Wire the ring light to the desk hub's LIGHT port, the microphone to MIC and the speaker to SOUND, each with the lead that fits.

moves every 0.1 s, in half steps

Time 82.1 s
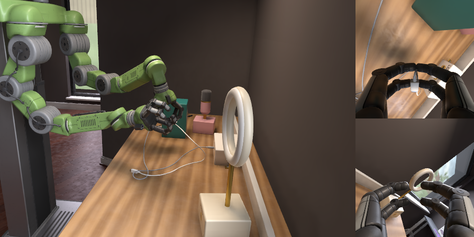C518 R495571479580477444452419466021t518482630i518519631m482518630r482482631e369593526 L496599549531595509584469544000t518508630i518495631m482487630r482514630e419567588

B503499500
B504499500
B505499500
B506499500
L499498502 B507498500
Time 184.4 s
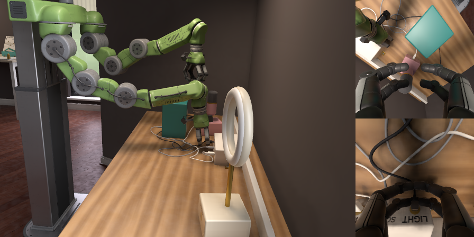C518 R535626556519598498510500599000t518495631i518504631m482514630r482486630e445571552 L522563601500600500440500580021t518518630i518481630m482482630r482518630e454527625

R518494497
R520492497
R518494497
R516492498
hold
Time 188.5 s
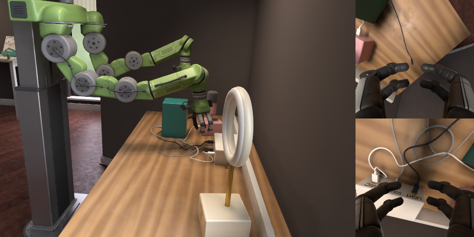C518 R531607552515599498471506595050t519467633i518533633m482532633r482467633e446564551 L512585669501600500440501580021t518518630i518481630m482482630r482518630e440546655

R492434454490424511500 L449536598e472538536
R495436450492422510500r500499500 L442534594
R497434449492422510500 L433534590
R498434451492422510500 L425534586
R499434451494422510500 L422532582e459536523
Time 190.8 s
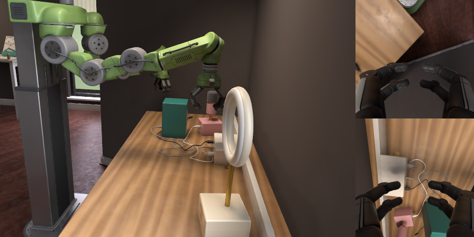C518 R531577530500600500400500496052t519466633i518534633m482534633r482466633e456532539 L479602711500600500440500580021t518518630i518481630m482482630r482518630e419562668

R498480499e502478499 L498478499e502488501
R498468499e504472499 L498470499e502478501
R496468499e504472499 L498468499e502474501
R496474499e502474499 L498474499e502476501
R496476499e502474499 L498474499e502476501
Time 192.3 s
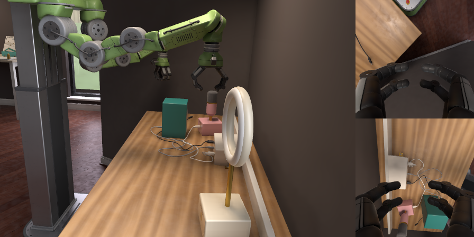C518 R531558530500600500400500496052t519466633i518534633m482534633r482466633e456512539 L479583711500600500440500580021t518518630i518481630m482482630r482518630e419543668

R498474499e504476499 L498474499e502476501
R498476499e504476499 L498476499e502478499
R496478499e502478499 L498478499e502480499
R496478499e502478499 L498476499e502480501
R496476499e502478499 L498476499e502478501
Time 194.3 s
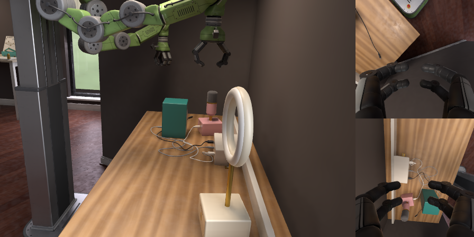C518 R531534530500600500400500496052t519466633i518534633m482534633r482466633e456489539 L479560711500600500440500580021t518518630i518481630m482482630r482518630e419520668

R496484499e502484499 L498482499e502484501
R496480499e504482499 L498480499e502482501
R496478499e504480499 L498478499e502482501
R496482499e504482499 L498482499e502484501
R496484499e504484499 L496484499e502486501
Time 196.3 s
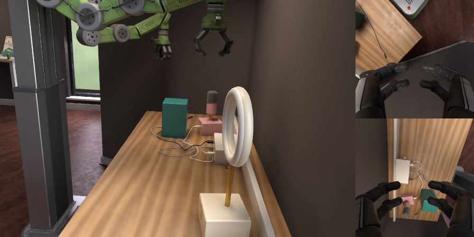C518 R532524522500600500400500496052t519466633i518534633m482534633r482466633e457479532 L479550703500600500440500580021t518518630i518481630m482482630r482518630e419510661

B506459499
B507453499
B507447500
B508443500
B509439500
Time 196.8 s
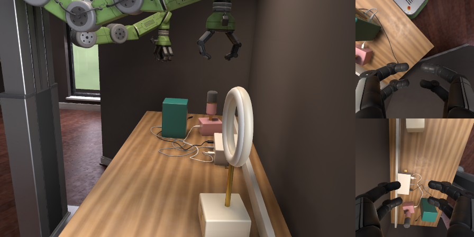C518 R533524493500600500400500496052t519466633i518534633m482534633r482466633e458479505 L481549674500600500440500580021t518518630i518481630m482482630r482518630e420510634

B509436500
B509435500
B509434499
B510434499
B509436499
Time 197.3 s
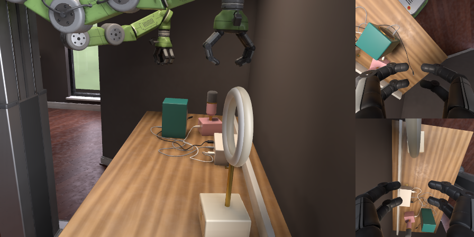C518 R534524456500600500400500496052t519466633i518534633m482534633r482466633e459479469 L482549637500600500440500580021t518518630i518481630m482482630r482518630e422510598

B509440500
B508444500
B507449500
R495498505 B506454500
B506460500
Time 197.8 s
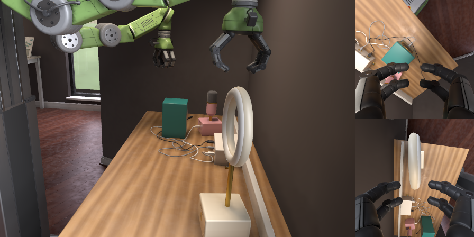C518 R536524429500600501400500496052t519466633i518534633m482534633r482466633e460479439 L484549610500600501440500580021t518518630i518481630m482482630r482518630e423510568

B505468499
B503476499
B502485500
B501493500
hold
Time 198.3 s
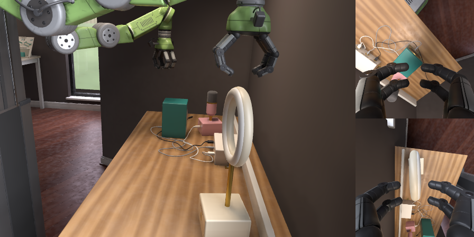C518 R536524417500600501400500496052t519466633i518534633m482534633r482466633e461479427 L484549598500600501440500580021t518518630i518481630m482482630r482518630e424510556

hold
hold
hold
hold
R497502495
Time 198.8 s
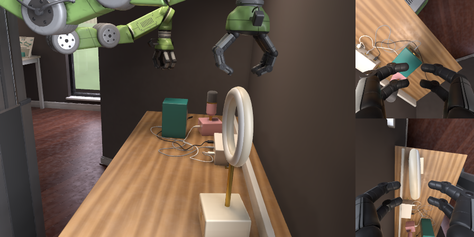C518 R536524418500600500400500496052t519466633i518534633m482534633r482466633e461479427 L484549599500600500440500580021t518518630i518481630m482482630r482518630e424510556

R496504499
R495506503e504514501
R495504503e504518501 Le504500501
R495502503500498500500
hold
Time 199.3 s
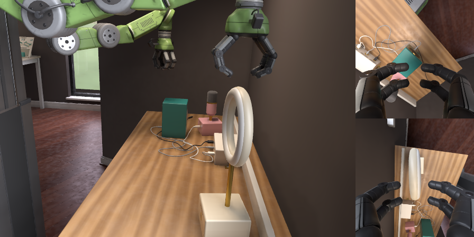C518 R536525419500600500400500495052t519466633i518534633m482534633r482466633e461481427 L484549599500600500440500580021t518518630i518481630m482482630r482518630e424510556

R495500497
hold
hold
hold
hold
R493498498
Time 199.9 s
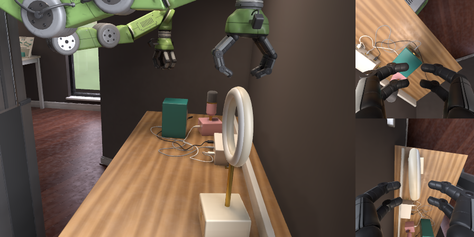C518 R536525418500600500400500495052t519466633i518534633m482534633r482466633e461481427 L484549599500600500440500580021t518518630i518481630m482482630r482518630e424510556

hold
hold
hold
R498506499
R498516501
R496532501
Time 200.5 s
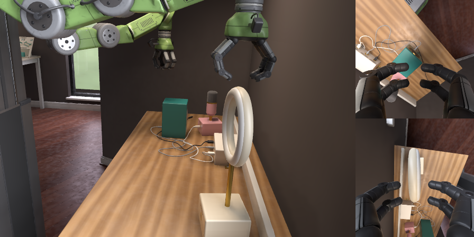C518 R536528418500600500400500495052t519466633i518534633m482534633r482466633e461483427 L484549599500600500440500580021t518518630i518481630m482482630r482518630e424510556

R496542501
R496550501
R499548502t500503497i500497497m500497497r500503497
R497540503t500505497i500495497m500495497r500505497
R496528501m500495498
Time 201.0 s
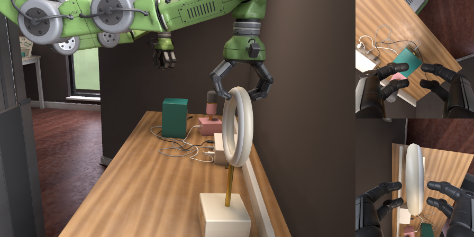C518 R536540419500600500400500496045t519470631i518530631m482531631r482469631e460492428 L484549599500600500440500580021t518518630i518481630m482482630r482518630e424510556

R496514499i500496499m500496499r500504499
Rt500501500i500495500m500495500r500505500
Rt500502500m500495500r500505500
R496498499500502500500t500506500i500495500m500495500r500505500
Rt500505500i500495500m500495500r500505500
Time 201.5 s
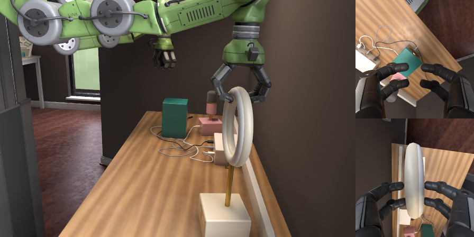C518 R536542419500600500400500496034t519474631i518524630m482524630r482476631e460494428 L484549599500600500440500580021t518518630i518481630m482482630r482518630e424510556

Ri500495500m500495500r500505500
Rt500502500i500496500m500495500r500505500
Rt500503500i500495500m500495500r500501500
Rt500503500i500496500m500495500r500499500
Rt500504500i500498501m500501500
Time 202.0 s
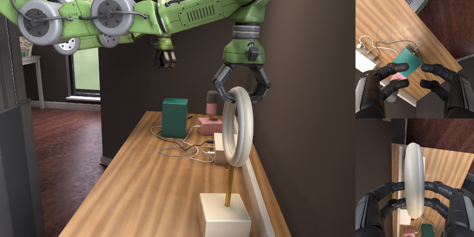C518 R536542419500600500400500496024t519478631i518519631m482519631r482478631e460494428 L484549599500600500440500580021t518518630i518481630m482482630r482518630e424510556

Rt500500499i500499499m500499499r500502499
Rt500507496i500489494m500488494r500514494
Rt500514491i500478486m500477486r500525486
Rt500519489i500472481m500472481r500529481
Ri500474483
Rt500516491m500474483r500527483
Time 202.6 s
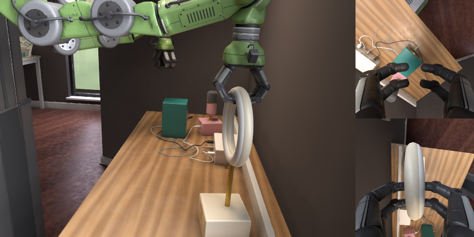C518 R536542419500600500400500496018t519482629i518516628m482516629r482482629e460494428 L485549599500600500440500580021t518518630i518481630m482482630r482518630e424510556

Rm500475484r500526484
hold
L496498501
R498486499 L497498511
R496478499 L499498527
R496462499 L501498551
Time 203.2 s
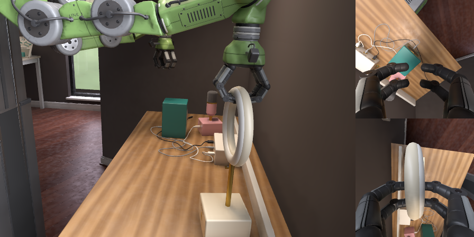C518 R536542419499600501400499496018t520482629i518516629m482516629r482481629e460494428 L485549603500600500440500580021t518518630i518481630m482482630r482518630e425510558

R495448503 L503498574
R485444521 L503498584
R471442539 L501498582
R457454563m500474482 L498498565
R445470583500502500500 L498496540
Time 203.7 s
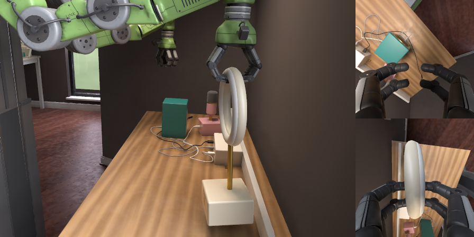C518 R530531429501600500400501497018t520482628i518516629m482516630r482481629e456490432 L487549623499600499440500580021t518518630i518481630m482482630r482518630e432507571

R437484597 L496498518
R432488605 L495496503
R431490607
R431490607501502504500
R433490607
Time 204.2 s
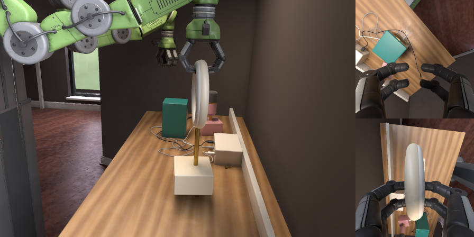C518 R513531457501600500400501498018t520481629i518516629m482515629r482481629e442495445 L487549624500600500440500580021t518518630i518481630m482482630r482518630e433506572

R431490607501502502500
R432490605e459502542
R431490607501502502500e463502541 L495498497
R431492607501502502500e467500542
R431490607501502502500e472500543
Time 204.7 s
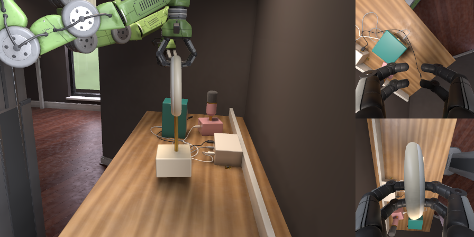C518 R496531486501600500400501500018t520482629i518516629m482516629r482481629e430496456 L487549624500600500440500580021t518518630i518481630m482482630r482518630e433507572

R431490607e476498542
R432488605501502502500e480498542
R432490603e483500546
R434488602e485500547
R434488602502502501500e488498551
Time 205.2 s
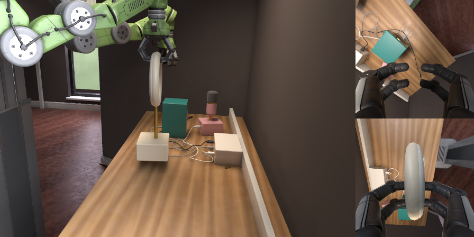C518 R478531515500600500400500502018t520481629i518516629m482516629r482481629e423496468 L487549624500600500440500580021t518518630i518481630m482482630r482518630e433507572

R434488602e489496554
R435490600500502500500e489492553
R439492592t498516491i501475482m501475482r501527483e489486554
R451500573e490492542
R463512549
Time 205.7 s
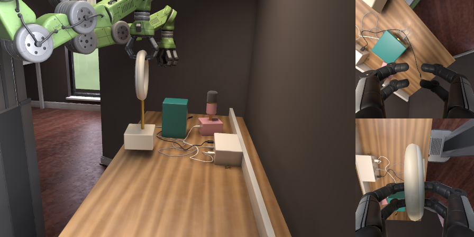C518 R463533540500600499400500503018t517481630i518515629m482516629r482482629e419495481 L487549625500600500440500580021t518518630i518481630m482482630r482518630e433507572

R479520524i501475482m501475483r501526484e496512516
R493524506e499510504
R499522496502502499500
R498518494
R498512494
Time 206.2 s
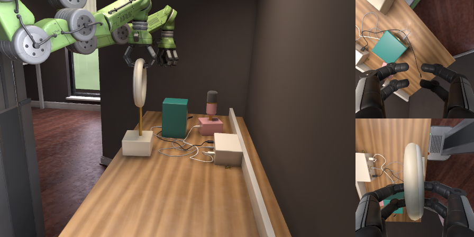C518 R462541542500600500400500504018t517481630i518515629m482516629r482482630e418501482 L487549624500600500440500580021t518518630i518481630m482482630r482518630e433507572

R497510497
R496508499
R493512498t502516491i501477484m501475483r501526484
R497506497i501481488m501479487r501525483
R499492498t501513494i500486494m500483492r500520487
